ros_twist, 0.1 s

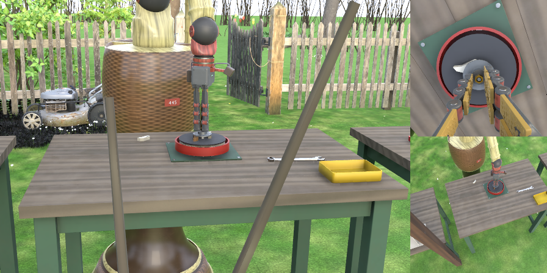R 537 -58 90, 0 0 -100, 73 -68 0, 19. Base. Camera 1823 -777 455, -84 48 -27, 49 87 2

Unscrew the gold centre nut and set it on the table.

twist: {linear: {x: 0.000, y: -0.001, z: 0.005}, angular: {x: 0.02, y: 0.04, z: -0.03}}
gripper: {position: 0.007}
cmd_vel: {linear: {x: 0.000, y: 0.000}, angular: {z: 0.00}}
